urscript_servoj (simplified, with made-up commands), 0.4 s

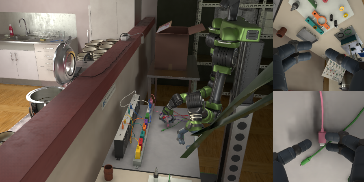R joints -26 -14 97 -19 -48 -158, 404 -106 33, -1 -11 -99, -98 -18 2, 25, tips 0 -21 129, 12 20 131, -12 21 131. L joints 62 10 123 -25 -98 -113, 296 657 342, 37 20 -91, -65 75 -9, 25, tips 0 21 129, 12 -20 131, -12 -20 130. Torso joints 767. Base. Camera 362 1750 1097, 15 -91 -39, -99 -17 1
right: servoj([-0.4545, -0.2381, 1.6867, -0.3372, -0.8355, -2.7574])
right: rq_move(205)
right: set_thumb([0.000, -0.021, 0.129])
right: set_index([0.012, 0.020, 0.131])
right: set_middle([-0.012, 0.021, 0.131])
left: servoj([1.0836, 0.1760, 2.1424, -0.4388, -1.7151, -1.9683])
left: rq_move(205)
left: set_thumb([0.000, 0.021, 0.129])
left: set_index([0.012, -0.020, 0.131])
left: set_middle([-0.012, -0.020, 0.130])
set_torso([0.767])
set_base([0.000, 0.000, 0.0000])

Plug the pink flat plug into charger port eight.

right: servoj([-0.3996, -0.2614, 1.6664, -0.2523, -0.7671, -2.7548])
set_base([0.000, 0.000, 0.0001])
